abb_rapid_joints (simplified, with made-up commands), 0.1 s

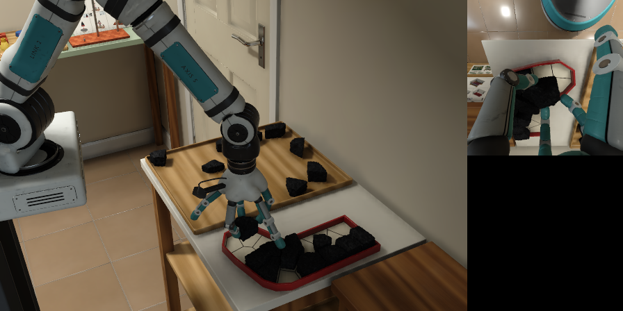R joints 24 26 117 1 37 -70, 487 -191 95, 1 1 -100, 71 70 1, 56, tips 0 -33 146, 105 -35 135, 21 30 147, -22 31 146, -105 -34 136. Torso joints 680. Base. Camera 217 -1089 849, 23 82 -52, 96 -29 -3
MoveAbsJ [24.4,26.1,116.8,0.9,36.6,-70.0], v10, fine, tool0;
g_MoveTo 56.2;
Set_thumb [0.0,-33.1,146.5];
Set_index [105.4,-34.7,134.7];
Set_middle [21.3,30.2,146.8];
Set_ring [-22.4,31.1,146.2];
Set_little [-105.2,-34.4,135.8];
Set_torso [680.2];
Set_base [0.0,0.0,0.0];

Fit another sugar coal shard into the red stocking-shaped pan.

MoveAbsJ [25.5,26.1,120.5,4.1,29.5,-71.6], v150, fine, tool0;
g_MoveTo 41.3;
Set_thumb [0.0,-31.1,145.8];
Set_index [106.3,-34.9,134.2];
Set_middle [20.4,28.6,146.0];
Set_ring [-21.9,29.7,146.1];
Set_little [-109.0,-35.5,132.1];
Set_base [-0.2,-0.2,0.0];
